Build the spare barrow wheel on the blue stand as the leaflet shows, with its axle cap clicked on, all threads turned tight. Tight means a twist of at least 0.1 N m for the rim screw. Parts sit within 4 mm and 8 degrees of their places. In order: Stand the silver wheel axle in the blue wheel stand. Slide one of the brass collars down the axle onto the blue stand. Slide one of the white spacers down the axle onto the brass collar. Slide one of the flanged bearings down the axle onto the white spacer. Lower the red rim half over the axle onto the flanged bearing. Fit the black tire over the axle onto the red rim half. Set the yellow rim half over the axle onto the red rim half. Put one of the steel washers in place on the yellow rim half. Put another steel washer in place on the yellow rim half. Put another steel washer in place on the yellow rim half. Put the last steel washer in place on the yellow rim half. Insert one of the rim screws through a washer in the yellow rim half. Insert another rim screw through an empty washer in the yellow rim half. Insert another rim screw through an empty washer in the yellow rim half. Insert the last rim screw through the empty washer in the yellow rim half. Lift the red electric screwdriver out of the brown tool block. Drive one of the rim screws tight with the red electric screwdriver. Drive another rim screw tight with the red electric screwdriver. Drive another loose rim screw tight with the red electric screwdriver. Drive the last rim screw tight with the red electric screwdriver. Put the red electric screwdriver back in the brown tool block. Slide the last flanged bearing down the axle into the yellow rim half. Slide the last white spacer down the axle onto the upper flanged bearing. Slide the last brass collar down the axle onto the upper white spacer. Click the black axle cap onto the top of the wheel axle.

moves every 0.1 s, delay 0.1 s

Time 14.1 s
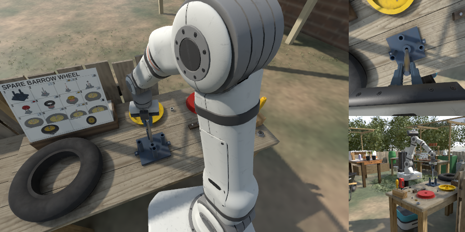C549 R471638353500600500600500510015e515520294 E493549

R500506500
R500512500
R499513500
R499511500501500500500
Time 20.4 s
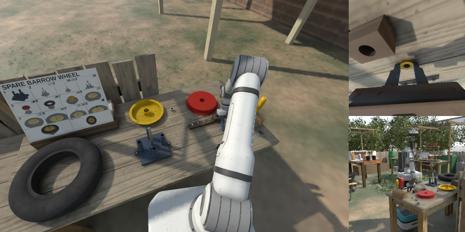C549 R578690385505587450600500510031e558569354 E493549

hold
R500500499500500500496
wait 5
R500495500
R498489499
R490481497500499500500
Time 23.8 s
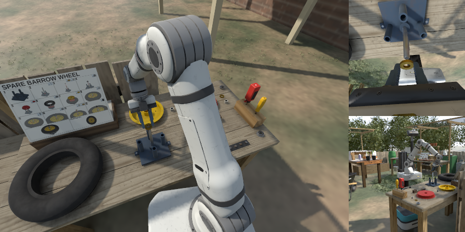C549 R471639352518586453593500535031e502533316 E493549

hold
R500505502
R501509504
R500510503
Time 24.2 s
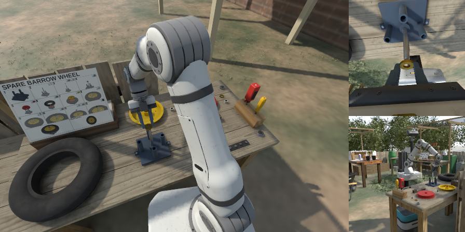C549 R471640353518587453594500535031e502534317 E493549

R500510501
R500514500
R500519500
R500526500
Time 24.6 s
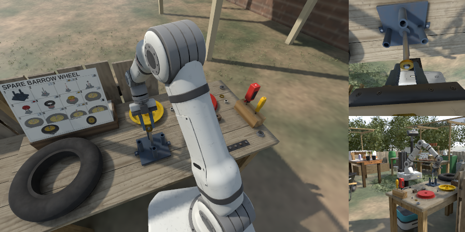C549 R471646353518587453594500535031e500536319 E493549

R500532500
R500535500
R500535500
R500535500
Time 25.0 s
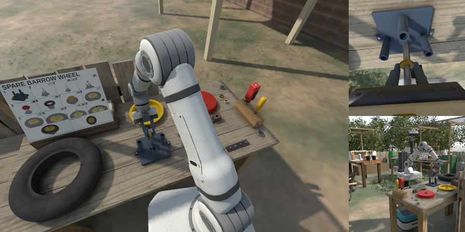C549 R471660353518586453594500535031e497541325 E493549

R499535500
R499532500
R500528500
R500520500
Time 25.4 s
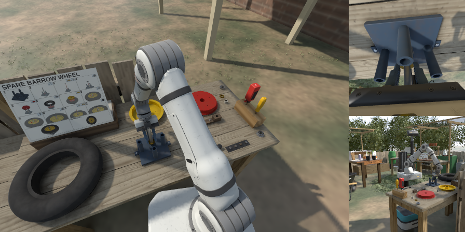C549 R471675353518586453594500535031e492549331 E493549

R500512500
R500505500
hold
R500500500
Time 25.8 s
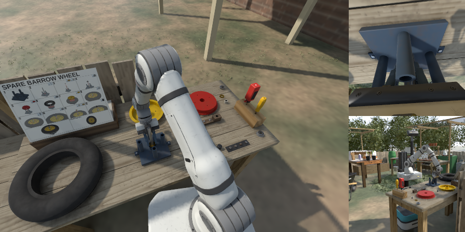C549 R471680353518587453594500535031e491553334 E493549

hold
R500500500500500501512
hold
R500499500500500500500
hold
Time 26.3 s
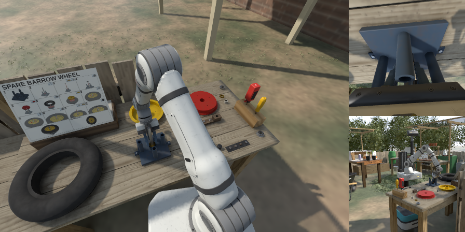C549 R471680353517587453594500535038e491553334 E493549

R500498500
R500491500
R500480500
R501465499
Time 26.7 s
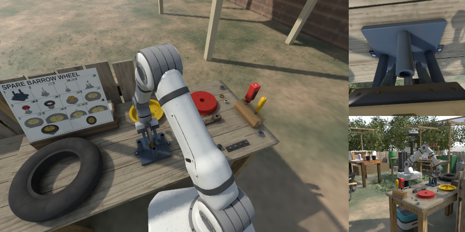C549 R471677353518587453594500535043e491552333 E493549

R501454499
R500448499
R500446500
R501446500
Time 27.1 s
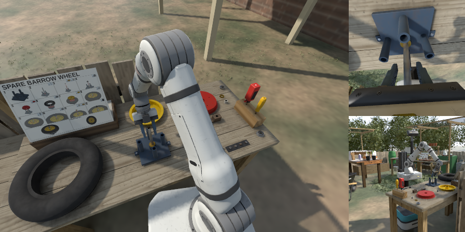C549 R471657353517587453594500535043e497542325 E493549

R505449502500499500496
R521462514500494499500
R538477528500489499500
R549494537499486500500
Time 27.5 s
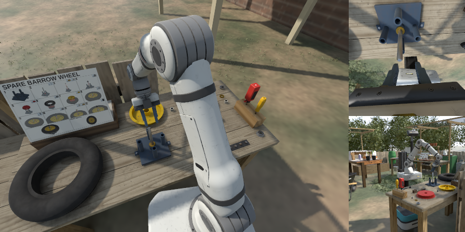C549 R477638358520587455591500541039e504533318 E493549

R553505540499485500500
R554511539500485499500
R554513540500485499500
R553515539500484499500
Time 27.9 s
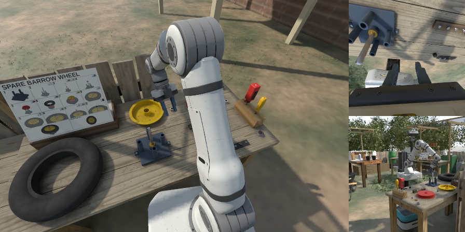C549 R499639374529587460580501560039e510536324 E493549

R553516540501484499500
R553517540501485500500
R553518540500485500500
R552519540500485499500
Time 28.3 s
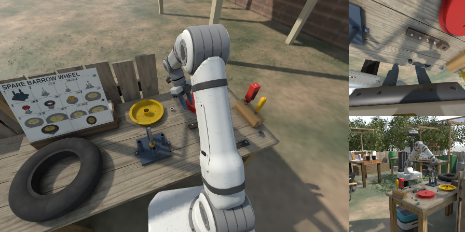C549 R522646392537587467565501576039e517541334 E493549

R551519540501484499500
R552519539501484500500
R552519539501485500500
R552520540501485500500
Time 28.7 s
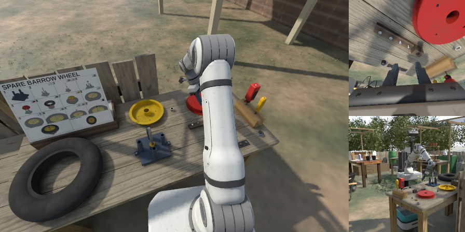C549 R544654409544587476546501589039e525550344 E493549

R551521540500485499500
R551521540500485499500
R550522540501484500500
R550523539501484500500
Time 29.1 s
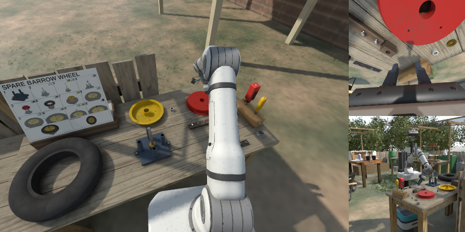C549 R566663426548587486526501597039e535561353 E493549

R549524538501485500500
R545526536501487500500
R538526531501488499500
R526522521501491499500
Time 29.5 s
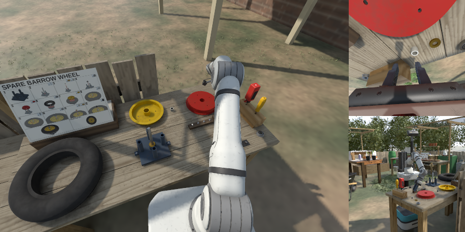C549 R586673442549587497506501600039e545577360 E493549

R515517512501495500500
R506509506
R502503502500499500500
hold
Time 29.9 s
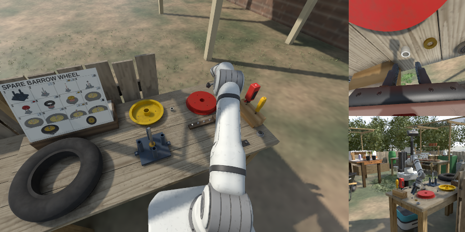C549 R592678447550587500499500600039e549586363 E493549

hold
R500509500
R500516499
R500520499
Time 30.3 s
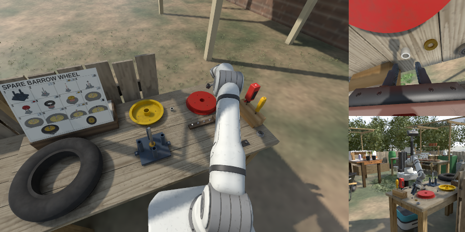C549 R592681447550587500499500600039e550587364 E493549

R499518499
R499515499
R500511500
hold
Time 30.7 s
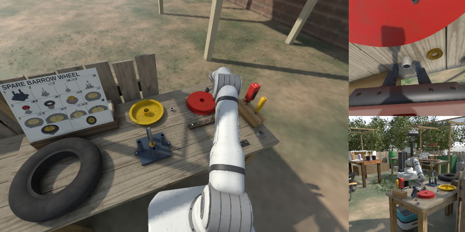C549 R592688446550587500499500600039e550592365 E493549

hold
R500499500
R500500500500500500478
R500500500
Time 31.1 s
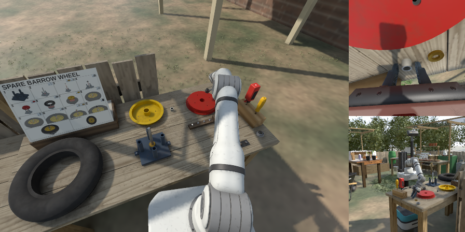C549 R592689446550587500499500600039e550593365 E493549

hold
hold
hold
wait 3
R500495500
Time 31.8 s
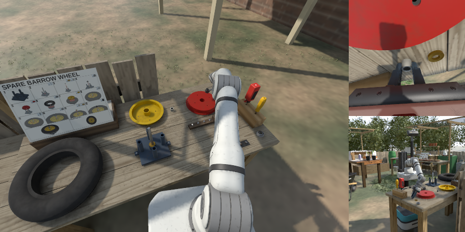C549 R592689446550587500499500600022e550593365 E493549

R499488499
R494477495
R487469489500499500500
R475463481500498500500
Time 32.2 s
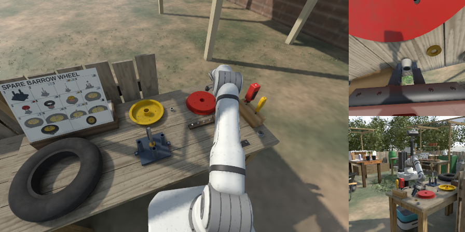C549 R590682445550587501499500600022e549588364 E493549

R464463473500497500500
R458466468500497500500
R454471465500497500500
R452476464499496500500
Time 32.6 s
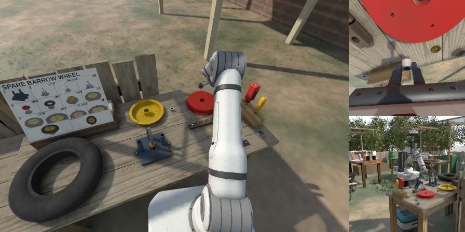C549 R575667433550587504494499600022e541566355 E493549

R451478463499496500500
R451480462499496500500
R451482462499496501500
R450483462500497501500
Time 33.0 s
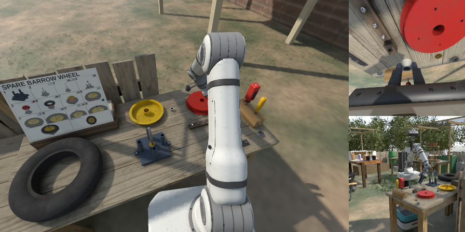C549 R554658417550586507487500599022e530548343 E493549

R449484462500497500500
R449485462499496500500
R449486462499496500500
R449486462499496501500
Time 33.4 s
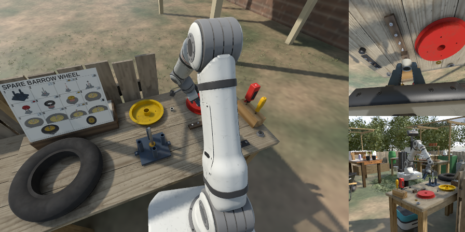C549 R532650400550586510481499598022e521537329 E493549

R449486462499496501500
R449486462500496500500
R449487462500496500500
R449488462499496500500
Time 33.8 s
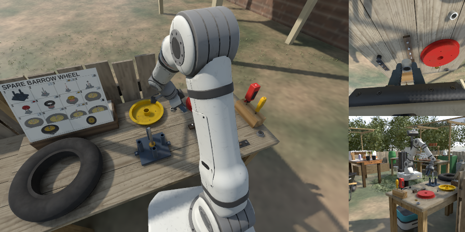C549 R510644383549586513475499597022e513530316 E493549

R448488462499497501500
R448488463499496501500
R449489462499496500500
R452492465500497500500
